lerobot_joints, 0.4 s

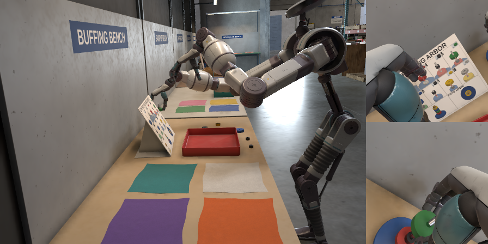R joints 78 13 -30 60 20 -69 20, 1006 -153 149, 5 1 -100, 100 0 5, 47, tips 21 23 153, 30 91 154, 5 91 154. L joints 85 32 -39 106 42 -104 42, 777 150 376, 0 0 -100, -100 0 0, 119, tips 22 14 152, 30 -130 154, 6 -130 154. Torso joints 488. Base. Camera 614 2005 586, 10 -96 -24, -99 -9 -5
{"right_j1.pos": 78.3, "right_j2.pos": 12.6, "right_j3.pos": -30.0, "right_j4.pos": 59.8, "right_j5.pos": 20.5, "right_j6.pos": -69.5, "right_j7.pos": 19.7, "right_grip.pos": 39, "right_thumb_x.pos": 20.9, "right_thumb_y.pos": 23.3, "right_thumb_z.pos": 152.9, "right_index_x.pos": 29.9, "right_index_y.pos": 90.5, "right_index_z.pos": 154.4, "right_middle_x.pos": 5.1, "right_middle_y.pos": 90.6, "right_middle_z.pos": 154.1, "left_j1.pos": 84.6, "left_j2.pos": 32.0, "left_j3.pos": -38.5, "left_j4.pos": 105.6, "left_j5.pos": 41.5, "left_j6.pos": -104.4, "left_j7.pos": 42.2, "left_grip.pos": 100, "left_thumb_x.pos": 21.6, "left_thumb_y.pos": 13.6, "left_thumb_z.pos": 151.9, "left_index_x.pos": 29.9, "left_index_y.pos": -129.6, "left_index_z.pos": 153.6, "left_middle_x.pos": 5.8, "left_middle_y.pos": -130.1, "left_middle_z.pos": 154.5, "t1.pos": 488.4, "forward.pos": 0.0, "left.pos": 0.0, "turn_left.pos": 0.0}

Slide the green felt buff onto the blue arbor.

{"right_j1.pos": 78.6, "right_j2.pos": 12.2, "right_j3.pos": -30.4, "right_j4.pos": 58.7, "right_j5.pos": 20.1, "right_j6.pos": -69.5, "right_j7.pos": 19.5, "right_grip.pos": 27, "right_thumb_x.pos": 20.9, "right_thumb_y.pos": 37.3, "right_thumb_z.pos": 150.9, "right_index_x.pos": 29.2, "right_index_y.pos": 81.3, "right_index_z.pos": 153.5, "right_middle_x.pos": 5.8, "right_middle_y.pos": 86.6, "right_middle_z.pos": 153.2, "left_j1.pos": 84.6, "left_j2.pos": 31.9, "left_j3.pos": -38.6, "left_j4.pos": 105.6, "left_j5.pos": 41.5, "left_j6.pos": -104.3, "left_j7.pos": 42.2, "left_grip.pos": 100, "left_thumb_x.pos": 21.6, "left_thumb_y.pos": 13.6, "left_thumb_z.pos": 151.9, "left_index_x.pos": 29.9, "left_index_y.pos": -129.6, "left_index_z.pos": 153.6, "left_middle_x.pos": 5.8, "left_middle_y.pos": -130.1, "left_middle_z.pos": 154.5, "t1.pos": 488.5, "forward.pos": -0.1, "left.pos": -0.1, "turn_left.pos": 0.0}
